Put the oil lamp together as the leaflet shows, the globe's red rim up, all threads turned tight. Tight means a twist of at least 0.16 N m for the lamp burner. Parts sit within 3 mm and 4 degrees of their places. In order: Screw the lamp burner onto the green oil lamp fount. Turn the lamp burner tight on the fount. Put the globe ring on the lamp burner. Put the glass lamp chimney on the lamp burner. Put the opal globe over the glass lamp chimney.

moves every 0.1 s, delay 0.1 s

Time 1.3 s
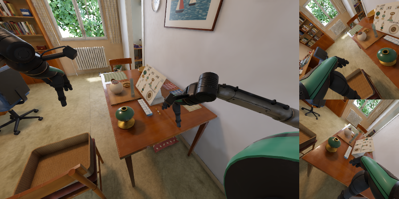C536 R526583334500600500460500592096t515488623i521606624m504606625r487607622l472604602e615552282 L418560337500600500541500409096t515512623i521394624m504394625r487393622l472396602e392553249 E476533

hold
B500501500
B499504498
B498509496
B497514494
B497519493
B496523492
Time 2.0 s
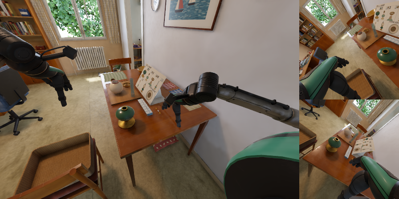C536 R526583334500600500460500592096t515488623i521606624m504606625r487607622l472604602e614552282 L418560337500600500541500409096t515512623i521394624m504394625r487393622l472396602e391553248 E476533

B495528490
B494532488
B493537485
B492540484
B492544483
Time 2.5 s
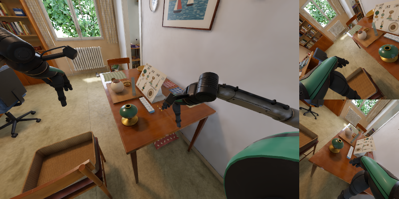C536 R526583334500600500460500592096t515488623i521606624m504606625r487607622l472604602e614552282 L418560337500600500541500409096t515512623i521394624m504394625r487393622l472396602e391553248 E476533

R499499499 B491547482
L499500500 B491551481
B490554480
B490556479
B489558477
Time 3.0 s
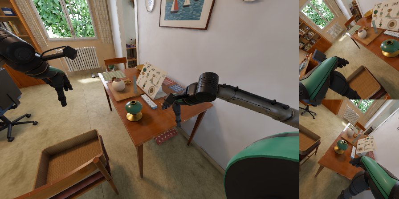C536 R526583334500600500460500592096t515488623i521606624m504606625r487607622l472604602e614553282 L418560337500600500541500409096t515512623i521394624m504394625r487393622l472396602e391553248 E476533

B490560477
B489562476
B489563476
B489564475
B489565475
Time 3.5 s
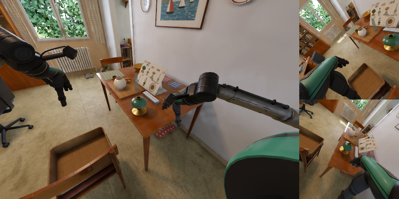C536 R526583334500600500460500592096t515488623i521606624m504606625r487607622l472604602e614553282 L418560337500600500541500409096t515512623i521394624m504394625r487393622l472396602e392553248 E476533

B488565475
B488565476
B489564476
B489563476
B489561476
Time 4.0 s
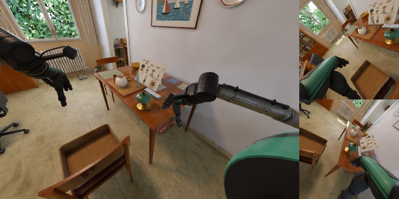C536 R526583334500600500460500592096t515488623i521606624m504606625r487607622l472604602e612553279 L418560337500600500541500409096t515512623i521394624m504394625r487393622l472396602e389553248 E476533

B490559477
B490557478
B490555479
B490552480
B491549481
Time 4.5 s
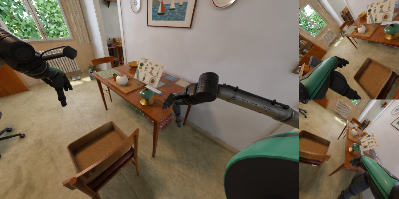C536 R526583334500600500460500592096t515488623i521606624m504606625r487607622l472604602e615553282 L418560337500600500541500409096t515512623i521394624m504394625r487393622l472396602e392553249 E476533

B492546483
B492543484
B493539485
B493535486
B495530488
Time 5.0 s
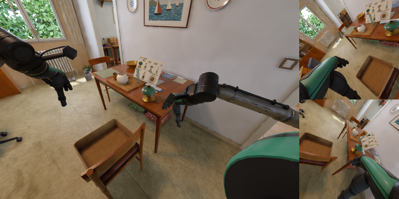C536 R526583334500600500460500592096t515488623i521606624m504606625r487607622l472604602e615553282 L418560337500600500541500409096t515512623i521394624m504394625r487393622l472396602e392553249 E476533

B495525490
B496521492
B497517494
B498512496
B499507498
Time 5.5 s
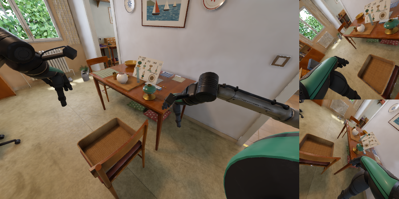C536 R526583334500600500460500592096t515488623i521606624m504606625r487607622l472604602e614552282 L418560337500600500541500409096t515512623i521394624m504394625r487393622l472396602e391553248 E476533

B499504498
B501506496
B503513492
B506523487
B508532483
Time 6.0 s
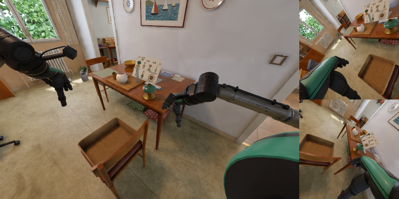C536 R526583334499600500460500592096t515488623i521606624m504606625r487607622l472604602e613552282 L418560337499600500541500409096t515512623i521394624m504394625r487393622l472396602e390553248 E476533

B510540478
B512548474
B513554469
B515560466
B517565463
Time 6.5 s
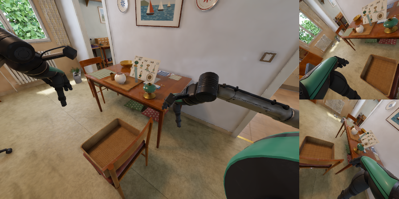C536 R526583334500600500460500592096t515488623i521606624m504606625r487607622l472604602e614553282 L418560337500600500541500409096t515512623i521394624m504394625r487393622l472396602e391553249 E476533

B518570462
B519572460
B519574459
B520574458
B519574458
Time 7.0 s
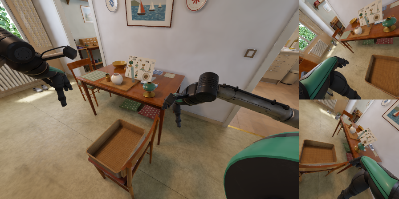C536 R526583334500600500460500592096t515488623i521606624m504606625r487607622l472604602e615553282 L418560337500600500541500409096t515512623i521394624m504394625r487393622l472396602e392553249 E476533

B519573459
B518570461
B517566463
B516562465
B514556468
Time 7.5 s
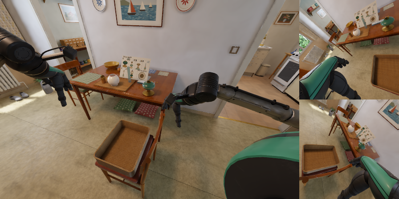C536 R526583334500600500460500592096t515488623i521606624m504606625r487607622l472604602e615553283 L418560337500600500541500409096t515512623i521394624m504394625r487393622l472396602e393553249 E476533

B513549472
B510542477
B508535481
B506526486
B504517491
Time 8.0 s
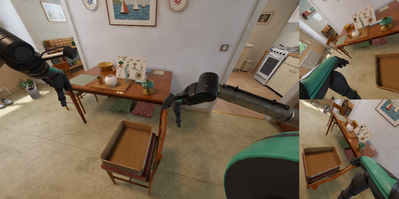C536 R526583334500600500460500592096t515488623i521606624m504606625r487607622l472604602e614552281 L418560337500600500541500409096t515512623i521394624m504394625r487393622l472396602e391553249 E476533

B502508496
B502504498
B504506498
B507511496
B510517495
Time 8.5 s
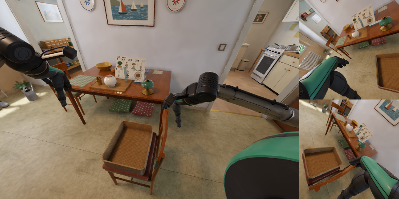C536 R526583334499600500460500592096t515488623i521606624m504606625r487607622l472604602e613552282 L418560337500600500541500409096t515512623i521394624m504394625r487393622l472396602e391553249 E476533

B513523494
B516528492
B520532490
B523537488
B525542487
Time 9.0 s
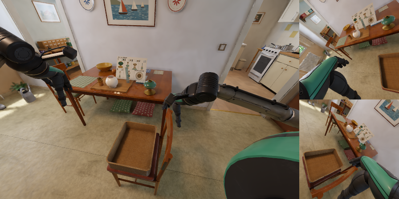C536 R526583334500600500460500592096t515488623i521606624m504606625r487607622l472604602e614553282 L418560337500600500541500409096t515512623i521394624m504394625r487393622l472396602e392553249 E476533

B527546486
B530550485
B533554483
B535557482
B536560482
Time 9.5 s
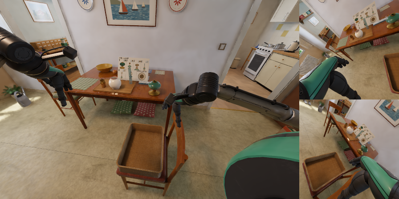C536 R526583334500600500460500592096t515488623i521606624m504606625r487607622l472604602e614553282 L418560337500600500541500409096t515512623i521394624m504394625r487393622l472396602e392553249 E476533

B538562481
B540565480
B541566480
B541568479
B542568479
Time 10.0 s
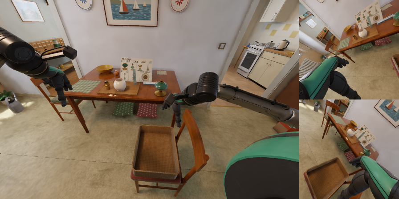C536 R526583334500600500460500592096t515488623i521606624m504606625r487607622l472604602e614553282 L418560337500600500541500409096t515512623i521394624m504394625r487393622l472396602e392553249 E476533

B542569479
B542569479
B542569478
B542568479
B540566480
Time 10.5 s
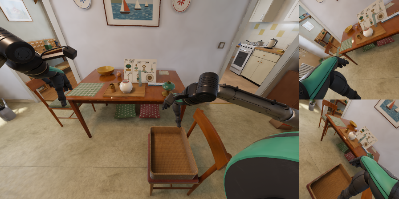C536 R526583334500600500460500592096t515488623i521606624m504606625r487607622l472604602e615553282 L418560337500600500541500409096t515512623i521394624m504394625r487393622l472396602e392553249 E476533

B539565480
B538563481
B537560482
B535557482
B533554483
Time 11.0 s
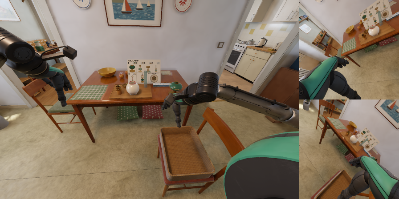C536 R526583334500600500460500592096t515488623i521606624m504606625r487607622l472604602e612553282 L418560337500600500541500409096t515512623i521394624m504394625r487393622l472396602e389553250 E476533

B531551484
B528547486
B526543487
B523538489
B520533490
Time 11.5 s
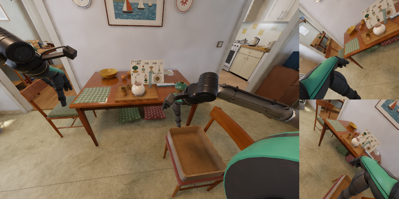C536 R526583334500600500460500592096t515488623i521606624m504606625r487607622l472604602e613552282 L418560337500600500541500409096t515512623i521394624m504394625r487393622l472396602e390553249 E476533

B517528491
B514524492
B511518494
B507513496
B504507498
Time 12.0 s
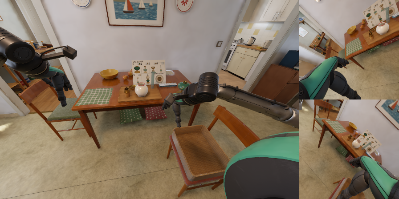C536 R526583334500600500460500592096t515488623i521606624m504606625r487607622l472604602e615552282 L418560337500600500541500409096t515512623i521394624m504394625r487393622l472396602e392553248 E476533

hold
hold
hold
hold
hold
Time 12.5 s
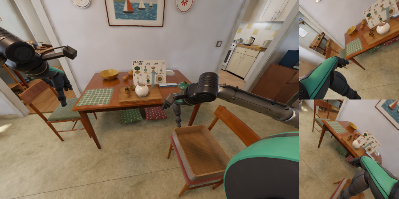C536 R526583334500600500460500592096t515488623i521606624m504606625r487607622l472604602e614552282 L418560337500600500541500409096t515512623i521394624m504394625r487393622l472396602e392553249 E476533

hold
B501500499
B504500498
B507501497
B510501496
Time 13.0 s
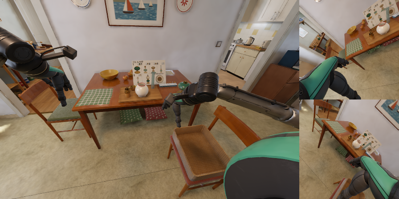C536 R526583334500600500460500592096t515488623i521606624m504606625r487607622l472604602e614553283 L418560337500600500541500409096t515512623i521394624m504394625r487393622l472396602e392553249 E476533

B512501495
B515501493
B518502492
B522502490
B524502490
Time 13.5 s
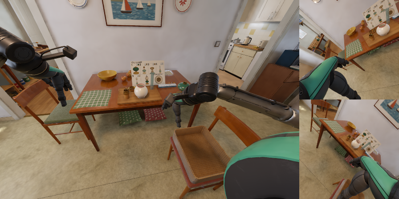C536 R526583334500600500460500592096t515488623i521606624m504606625r487607622l472604602e614553282 L418560337500600500541500409096t515512623i521394624m504394625r487393622l472396602e392553249 E476533

B527502488
B529502487
B532503486
B534503485
B537503484
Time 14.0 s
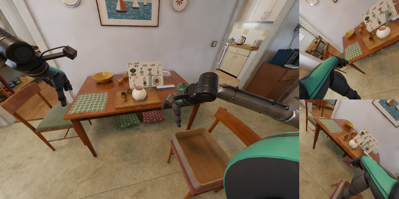C536 R526583334500600500460500592096t515488623i521606624m504606625r487607622l472604602e614553282 L418560337500600500541500409096t515512623i521394624m504394625r487393622l472396602e392553249 E476533

B539503483
B540503483
B542503482
B543503481
B545504480
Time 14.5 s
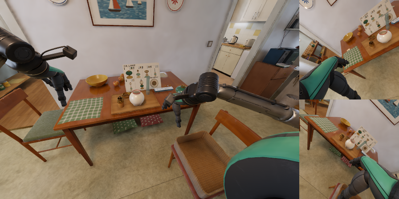C536 R526583334500600500460500592096t515488623i521606624m504606625r487607622l472604602e615553282 L418560337500600500541500409096t515512623i521394624m504394625r487393622l472396602e392553249 E476533

B546503480
B548503479
B548503479
B549504478
B550504478
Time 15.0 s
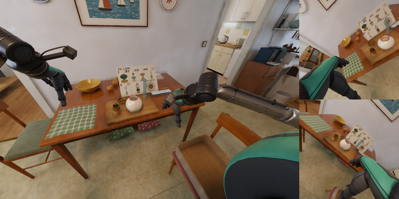C536 R526583334500600500460500592096t515488623i521606624m504606625r487607622l472604602e615553282 L418560337500600500541500409096t515512623i521394624m504394625r487393622l472396602e392553249 E476533

B550504478
B550504478
B550504478
B550504478
B549503479
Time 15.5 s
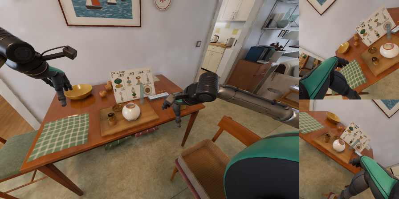C536 R526583334500600500460500592096t515488623i521606624m504606625r487607622l472604602e614553284 L418560337500600500541500409096t515512623i521394624m504394625r487393622l472396602e391553252 E476533

B549503479
B548503479
B547504479
B546504480
B545504480
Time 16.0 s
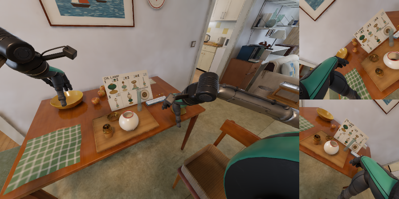C536 R526583334500600500460500592096t515488623i521606624m504606625r487607622l472604602e615552282 L418560337500600500541500409096t515512623i521394624m504394625r487393622l472396602e392553248 E476533

B544503481
B542503482
B540503483
B537503483
B536503484
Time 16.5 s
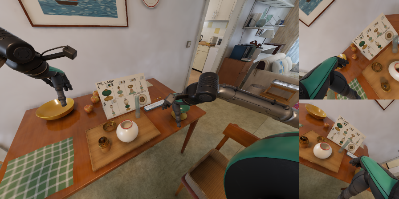C536 R526583334500600500460500592096t515488623i521606624m504606625r487607622l472604602e615552282 L418560337500600500541500409096t515512623i521394624m504394625r487393622l472396602e392553248 E476533

B533503485
B531502487
B529502488
B527502489
B523502489
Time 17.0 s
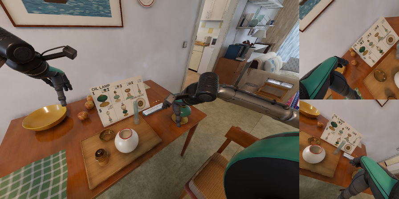C536 R526583334500600500460500592096t515488623i521606624m504606625r487607622l472604602e615552282 L418560337500600500541500409096t515512623i521394624m504394625r487393622l472396602e392553248 E476533

B520502491
B518502492
B515501493
B512501495
B509501496
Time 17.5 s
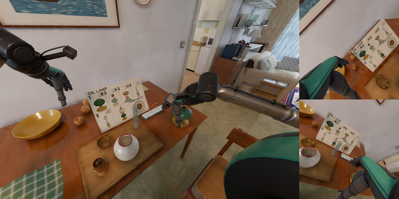C536 R526583334500600500460500592096t515488623i521606624m504606625r487607622l472604602e615552282 L418560337500600500541500409096t515512623i521394624m504394625r487393622l472396602e392553249 E476533

B506501498
hold
hold
hold
hold
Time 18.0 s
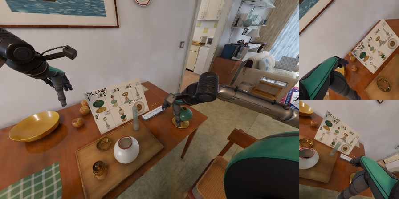C536 R526583334500600500460500592096t515488623i521606624m504606625r487607622l472604602e615552282 L418560337500600500541500409096t515512623i521394624m504394625r487393622l472396602e392553248 E476533

hold
hold
E504504
E519517
E535531
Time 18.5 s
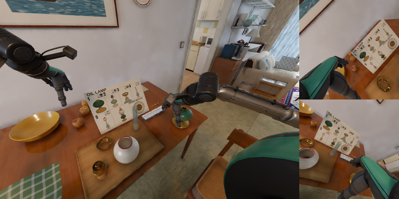C536 R526583334500600500460500592096t515488623i521606624m504606625r487607622l472604602e615552282 L418560337500600500541500409096t515512623i521394624m504394625r487393622l472396602e392553249 E476533

E540535
hold
hold
hold
hold
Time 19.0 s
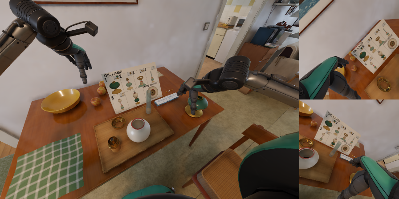C544 R541580330500600500474500597096t515488623i521606624m504606625r487607622l472604602e621550266 L435557349500600500527500404096t515512623i521394624m504394625r487393622l472396602e396550265 E485541

hold
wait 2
L487500503
L473500506500499500500
L457500508500498500500
L449499509500498500500
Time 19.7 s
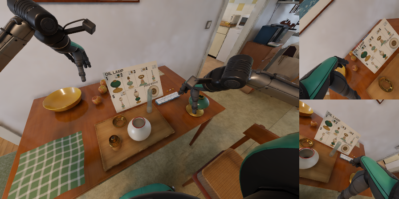C544 R542580330500600500475500597096t515488623i521606624m504606625r487607622l472604602e621549265 L433557350500600500527500404096t515512623i521394624m504394625r487393622l472396602e395550265 E485541

L442499509500498500500
L441499508501498500500
L441500507501497500500
L441500506
L441500504500498500500
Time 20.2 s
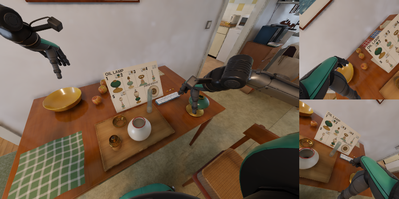C544 R542580330500600500475500597096t515488623i521606624m504606625r487607622l472604602e622549265 L406557354500600500530500405096t515512623i521394624m504394625r487393622l472396602e390549259 E485541

L441499503500498500500e493490493
L443499502501497501500
L447499501
L457500499
L469500499500499500500
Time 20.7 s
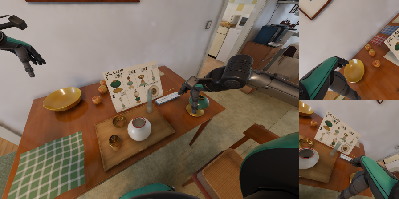C544 R542580330500600500475500597096t515488623i521606624m504606625r487607622l472604602e622549265 L377557356500600500534500406096t515512623i521394624m504394625r487393622l472396602e387544256 E485541

L484500500
hold
hold
hold
hold
